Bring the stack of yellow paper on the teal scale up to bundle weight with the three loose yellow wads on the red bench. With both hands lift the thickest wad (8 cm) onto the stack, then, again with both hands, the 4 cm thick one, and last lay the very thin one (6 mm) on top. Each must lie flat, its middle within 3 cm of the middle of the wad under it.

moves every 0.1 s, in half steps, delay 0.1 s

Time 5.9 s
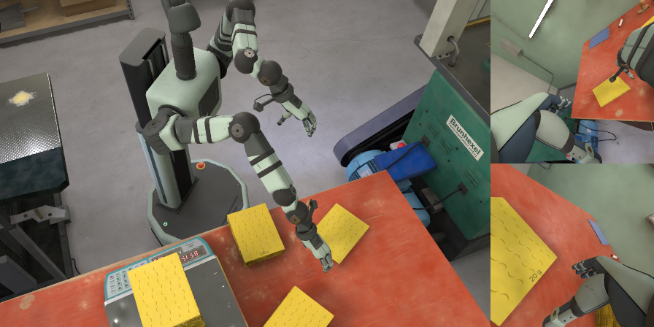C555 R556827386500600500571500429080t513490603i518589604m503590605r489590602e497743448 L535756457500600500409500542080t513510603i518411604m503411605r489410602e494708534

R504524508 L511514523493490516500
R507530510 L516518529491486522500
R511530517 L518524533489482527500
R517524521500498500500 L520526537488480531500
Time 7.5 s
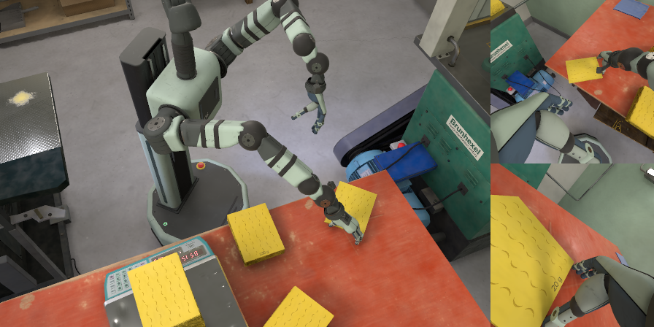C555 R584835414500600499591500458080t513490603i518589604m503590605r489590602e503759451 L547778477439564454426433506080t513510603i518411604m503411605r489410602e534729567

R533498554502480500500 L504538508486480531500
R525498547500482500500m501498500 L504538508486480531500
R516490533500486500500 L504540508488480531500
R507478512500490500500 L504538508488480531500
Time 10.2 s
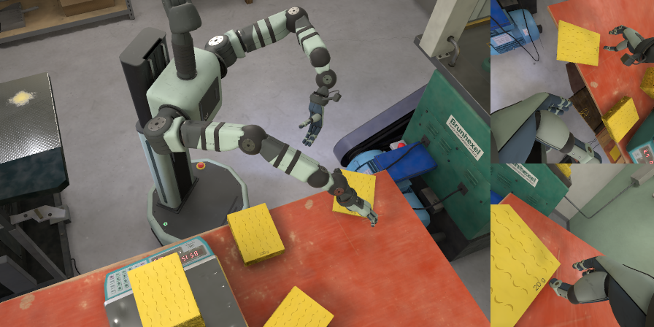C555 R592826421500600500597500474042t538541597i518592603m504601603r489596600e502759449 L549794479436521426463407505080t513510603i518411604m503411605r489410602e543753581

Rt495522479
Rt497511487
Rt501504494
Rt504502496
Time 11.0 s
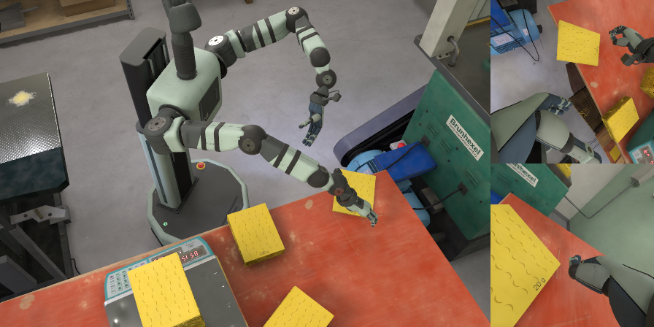C555 R591826421500600500597500474013t539571568i518592603m504601603r489596600e502759449 L549794479436521426463407505080t513510603i518411604m503411605r489410602e543753581

R478480469510510495500t504502494 L498504500500498504500
R469470452514518493500t504503495 L498506502498496506500
R459462438519524491500t503502496 L498508502498494508500
R454460429523526491500t502502497e476470461 L498510502496494508500
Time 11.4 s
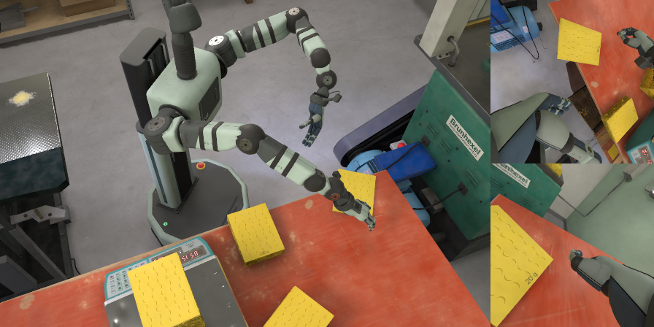C555 R587822414504600508594499465010t544574562i518592603m504601603r489596600e499751444 L549795480437518425466406505080t513510603i518411604m503411605r489410602e544755582

R452460427523528489500t501501497 L498512502496494508500
R454462427523530489500 L500512502497494510500
R456462428523530489500 L500510502497494510500
R458466430521530491500t500501499 L500510502495494510500
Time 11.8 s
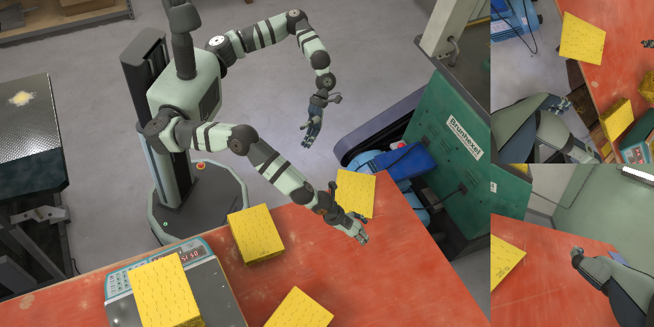C555 R579813399515596522584499446009t546575559i518592603m504601603r489596600e493745436 L550797480439513422473404506080t513510603i518411604m503411605r489410602e544758584

R458470432521530491500 L498510502495494510500
R458470432519532491500 L498512504495494510500
R456470432519532491500 L498510504496494508500
R454472431519532491500 L500510504495494510500
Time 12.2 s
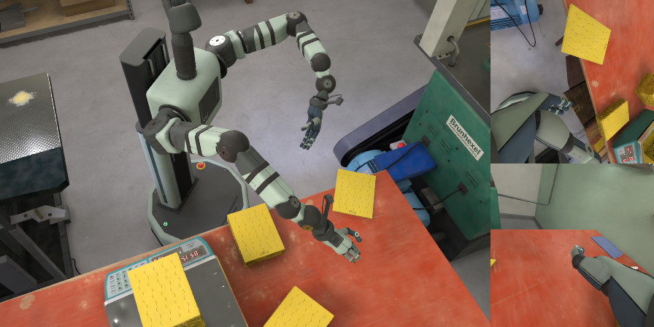C555 R571807385527591531570503429008t546576558i518592603m504601603r489596600e486740428 L550799480442506419479403508080t513510603i518411604m503411605r489410602e544762587

R454472429517532489500 L500510502495494510500
R452474429517534489500 L500512502497494510500
R450472429517534491500 L498510502498494508500
R446474425517534491500 L498512504495494510500
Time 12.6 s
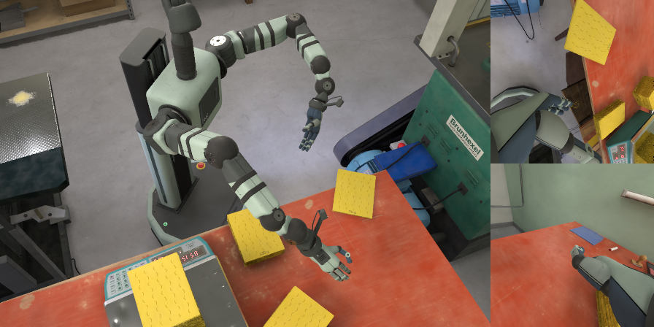C555 R562801370541584534552509415008t546576558i518593603m504601603r489596600e478738420 L550801480445500416485402510080t513510603i518411604m503411605r489410602e544765588

R444474423515532489500 L498512504495494510500
R440476421515532489500 L500512504495494510500
R440478423515532489500 L500508502496494508500
R438480421515534489500 L500510504497494510500
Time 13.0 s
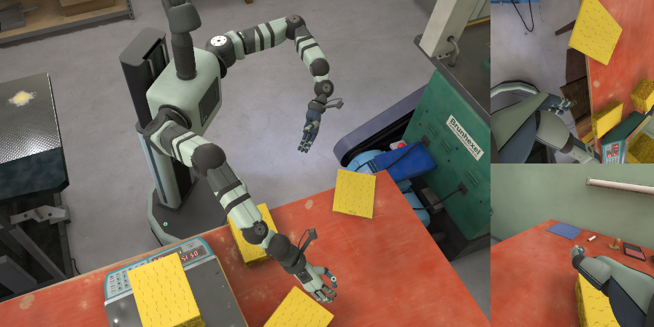C555 R551796353555577532532516407008t546576558i518593603m504601603r489596600e469738413 L551804481449494414492401512080t513510603i518411604m503411605r489410602e543769590

R438486421515532489500 L500510504497494510500
R436488420517532487500 L500512504495494510500
R438498423517532485500i500502499 L498512502495494510500
R442504425517532485500 L498510504496494508500
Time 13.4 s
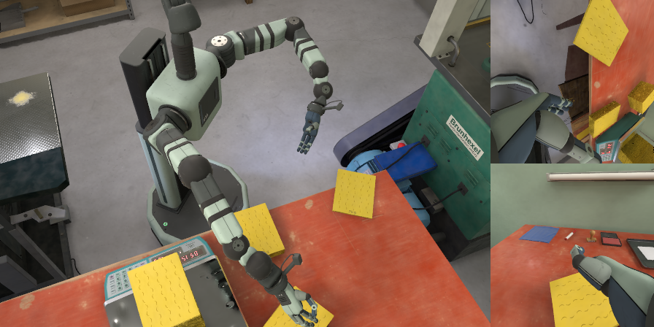C555 R539793336569568526511525404008t546576558i518593603m504601603r489596600e461742405 L551806481454488412498401514080t513510603i518411604m503411605r489410602e543772592

R446514429519530487500 L500510504496494508500
R448522433519530487500 L500512504495494510500
R453530441519528485500 L500512504495494510500
R463534452517526487500 L500510504498496508500
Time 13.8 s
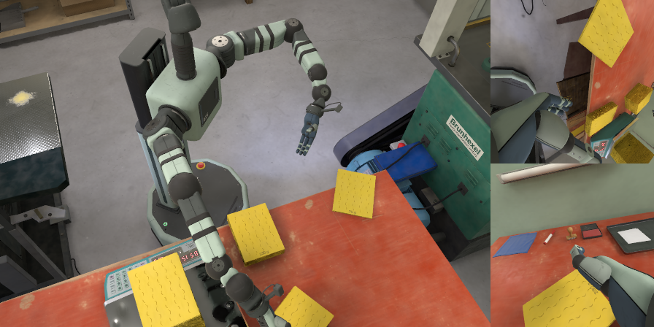C555 R528796320580557518493538408008t546576558i518593603m504601603r489596600e455754398 L551808481458483411504402517080t513510603i518411604m503411605r489410602e542775593

R470532462513522489500 L500506504498496506500
R481524477508516492500 L500504504498496506500
R489514489506508494500 L498504504
hold
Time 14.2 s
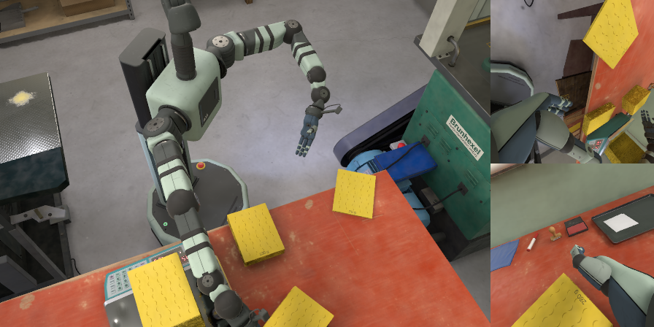C555 R523803312586550512484547413008t546576558i518593603m504601603r489596600e454765395 L551810482462479410508402519080t513510603i518411604m503411605r489410602e542777594

R496500504
L500498502
hold
R500502506
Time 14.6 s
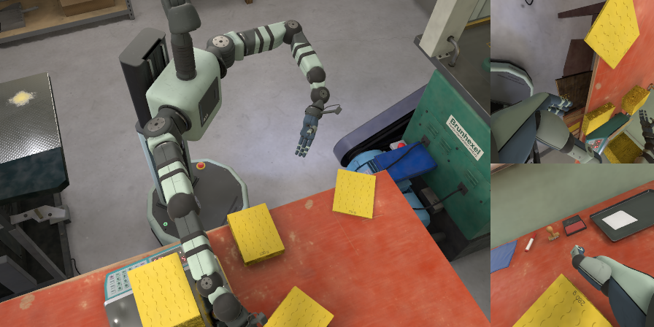C555 R523803312586549512484548414008t546576558i518594602m504601603r489596600e454766395 L551810482462479410508402519080t513510603i518411604m503411605r489410602e542777594

R500512506500502500500
R504526508500504500500
R505540512498506500500
R511546521498506500500
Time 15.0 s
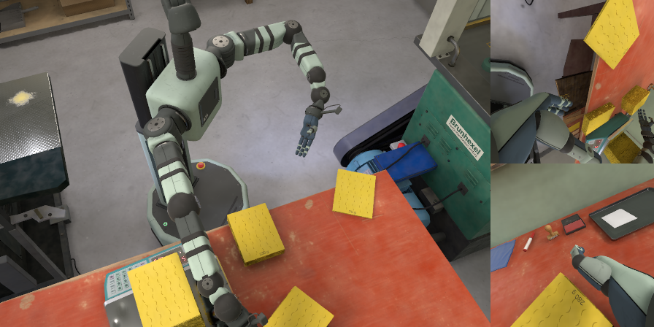C555 R524807312586549510483548414009t546576558i518594602m504601603r489596600e455765396 L551810482462479410508402519080t513510603i518411604m503411605r489410602e542777594

R519540527500504500500
R528526538500498500500
R538514544500492500500
R545502553500486500500e527488513
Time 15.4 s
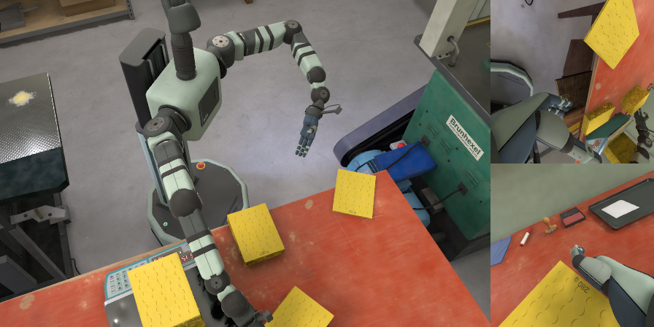C555 R528815318586549509482548414009t546576558i519594602m504601603r489596600e457761397 L552810482462479410508402519080t513510603i518411604m503411605r489410602e542777594

R549500559500480500500i500501499r500499500
R551498563500478500500i499502499r501499501
R549498565500476500500i499504498r501498501
R545496565500476500500i499506496r501497501
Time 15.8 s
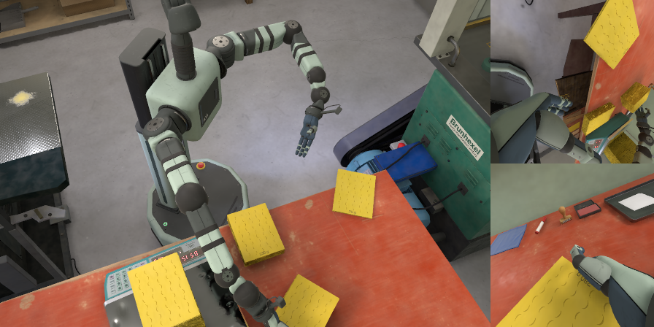C555 R539816330584550521494547412009t546576558i518595602m504601603r489597600e462758400 L552810482462479410508402519080t513510603i518411604m503411605r489410602e542777594

R542496566502478500500i500503498r500496501
R540496570502478500500i500499500r499495502
R536496570500478500500i501498501r498496502
R532496570500476498500
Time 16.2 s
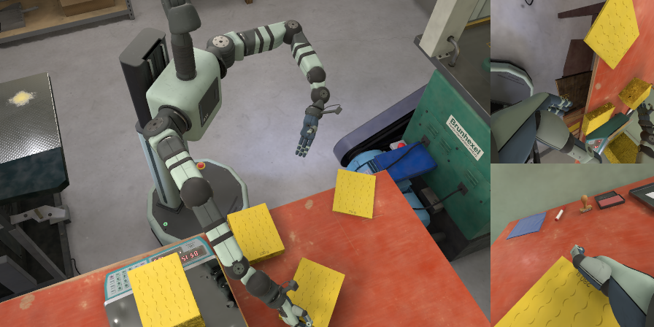C555 R547816344580550535508548413009t546576558i518595602m504601603r489595600e465754402 L552810482462479410508402519080t513510603i518411604m503411605r489410602e542777594

R530498572500476498500r498498501
R528498574500478500500r499500500
R526498576500478500500r500502499
R522498573500478500500i500502499r502503498
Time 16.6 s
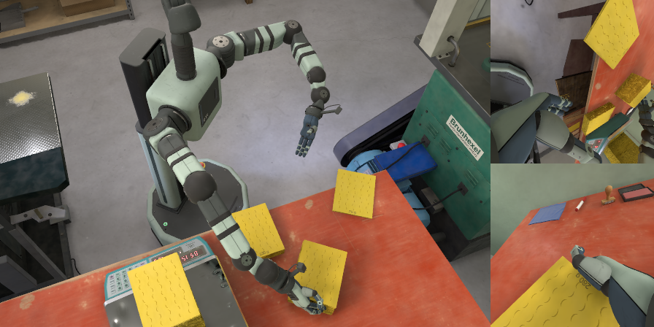C555 R554816358573550547522548415009t546576558i518594602m504601603r487595601e468751405 L551810482462479410508402519080t513510603i518411604m503411605r489410602e542777594

R518496567500480500500i500504498r503503498
R513496555502484500500i500506497r502501499
R508498540502488500500i500506496r500499501e515498511
R503498524500492500500i499503498
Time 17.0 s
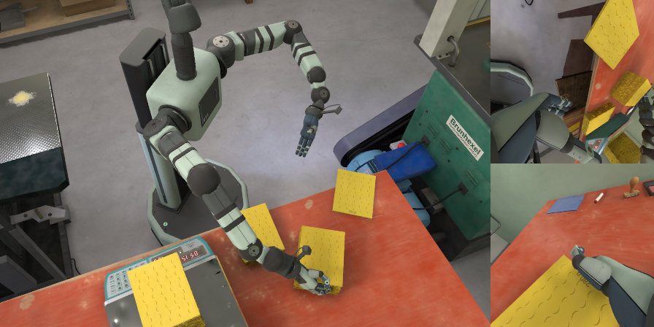C555 R557816371566549556533548419011t546576558i519599600m504602603r490598599e470748407 L552810482462479410508402519080t513510603i518411604m503411605r489410602e542777594

Ri500498501m499499500r498495503
Ri500497502r498494503
R498498502i500498501r498493503
Rr498494502
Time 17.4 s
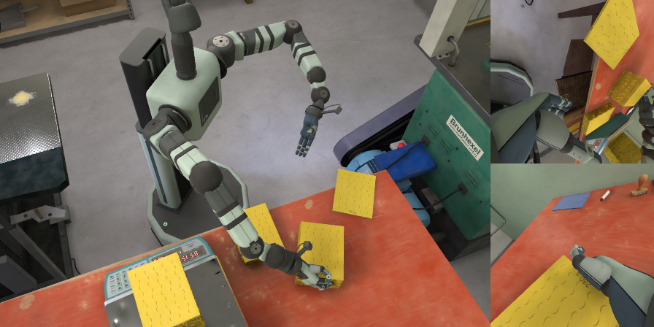C555 R558816373565550558535548419010t546576558i518596601m503601603r488595601e470748408 L552810482462479410508402519080t513510603i518411604m503411605r489410602e542777594

Ri500499500r499496500
Rm501500500r501500498
R500498504r503505497
Rr504508496 L498498502
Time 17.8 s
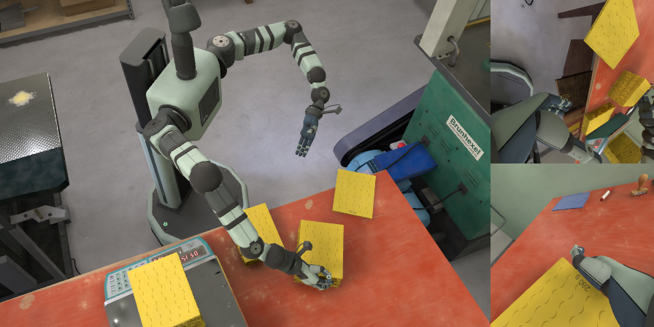C555 R558816373565550558535548419009t546576558i518595601m503601603r488592601e471748408 L552810482462479410508402519080t513510603i518411604m503411605r489410602e542777594

Rr502505499
Rr499501501
Rr498498502
Ri500500501
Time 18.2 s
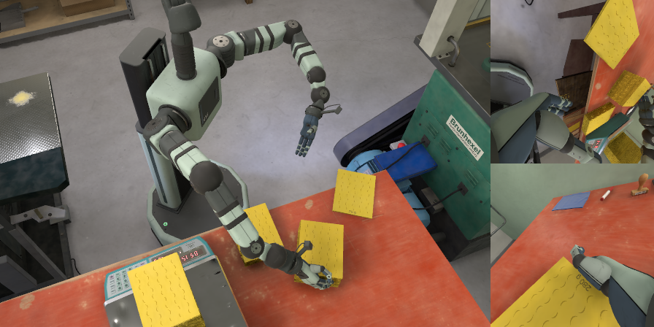C555 R558816373565550558535548420009t546576558i518595601m504601603r490598599e471748408 L551810482462479410508402519080t513510603i518411604m503411605r489410602e542777594

R502498500
R506498498
R510498499
R512498503
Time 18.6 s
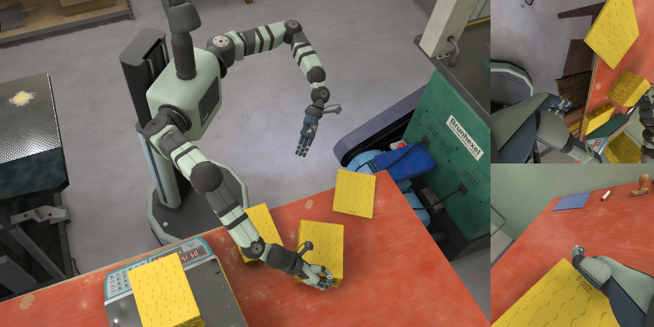C555 R559816373565550558535548420009t546576558i518595602m504601603r489597600e471749408 L552810482462479410508402519080t513510603i518411604m503411605r489410602e542777594

R511498515
R506498528500498500500
R502496546500494500500
R499496560500492500500
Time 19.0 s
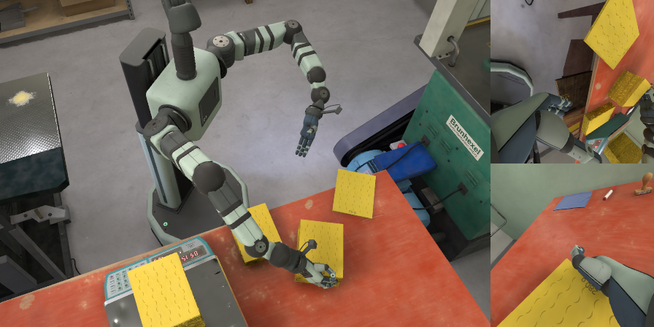C555 R561816376564550558536548420009t546576558i518596601m504601603r489597600e473747410 L552810482462479410508402519080t513510603i518411604m503411605r489410602e542777594

R496498568500490498500r500499500
R494498570500486500500i501497501
R494498570500484500500i501495502r501498500
R496498570500482500500
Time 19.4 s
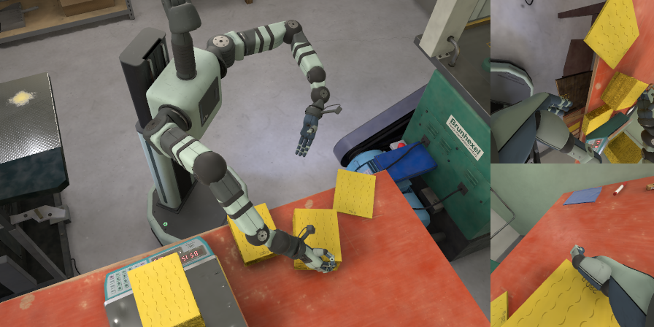C555 R560816390559550563542548423009t546576558i519594602m504601603r489596600e473741414 L552810482462479410508402519080t513510603i518411604m503411605r489410602e542777594

R498498570500482500500i499493503
R498496568500482500500i498492503r500501500
R498498568500480500500i498494502
R498498566500478500500i498500500r499501500
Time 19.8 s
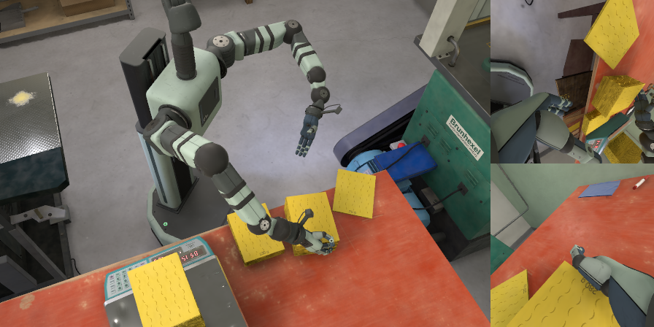C555 R560816404551550570552548429005t546576558i518588605m504601603r490596600e475737418 L552810482462479410508402519080t513510603i518411604m503411605r489410602e542777594

R499498564502478500500i499507497
R499498560502478500500i501512494
R499498552500480500500i503514493
R500498542500484500500i504512493
